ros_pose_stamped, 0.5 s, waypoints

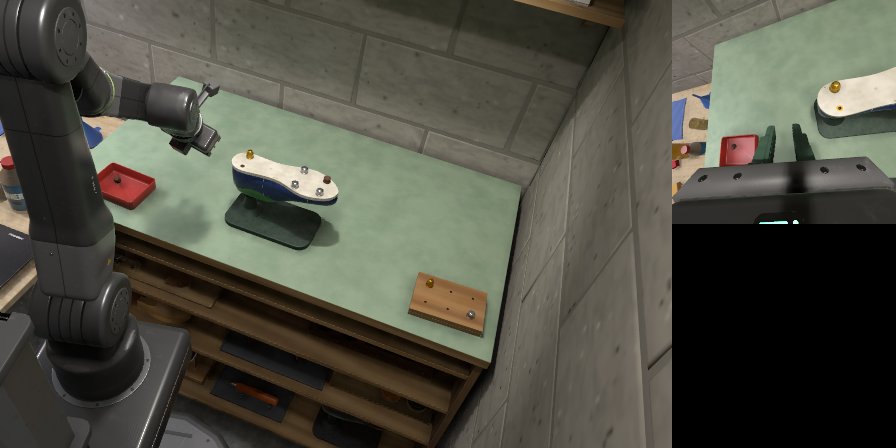R 507 -48 208, 59 3 -81, -25 -94 -21, 24. Base. Camera -413 -366 962, 71 0 -71, 12 -98 13
pose: {position: {x: 0.5071, y: -0.0482, z: 0.2081}, orientation: {x: -0.938, y: 0.153, z: -0.303, w: 0.064}}
gripper: {position: 0.0236}
base: {forward: 0.0000, left: 0.0000, turn_left: 0.000}

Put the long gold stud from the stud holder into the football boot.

pose: {position: {x: 0.4713, y: -0.2430, z: 0.2261}, orientation: {x: -0.883, y: 0.351, z: -0.313, w: -0.005}}
base: {forward: 0.0000, left: 0.0001, turn_left: 0.000}
